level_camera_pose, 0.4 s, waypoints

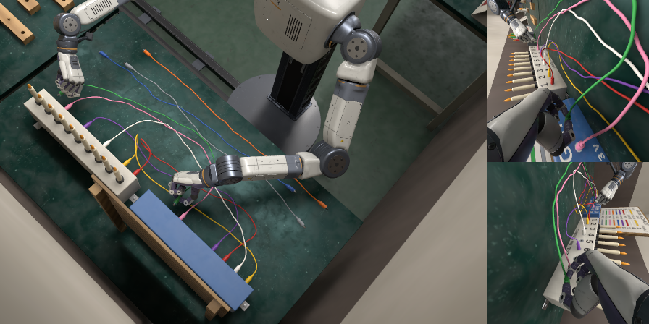R -467 1431 759, -56 68 -47, 68 5 -73, 2, tips 18 34 106, 20 56 109, 6 45 63, -10 43 56, -22 42 51. L -79 1431 403, -39 67 -63, 78 -12 -61, 1, tips 17 -35 106, 18 -58 108, 7 -45 63, -11 -43 56, -22 -42 51. Base. Camera 1490, 8 93 35, 100 -9 0
R383858440444568453568505427002t500500500i500500500m500500500r500500500l500500500 L480858351461567437578488439001t500500500i500500500m500500500r500500500l500500500 B500500500

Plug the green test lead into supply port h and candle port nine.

R383858439446567449573506432001t501507496i501492496m500499500l500500501 L479858350456567440573488433001t502493496i501507496l501500501 B500500499
